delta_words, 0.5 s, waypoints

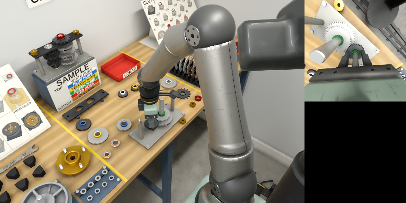R -30 754 664, 0 100 0, 6 0 -100, 37. Base. Camera 816, -2 70 72, 100 3 0

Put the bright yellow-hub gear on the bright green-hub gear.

R left 17 up 53 near 1 tipaway 0 open 9
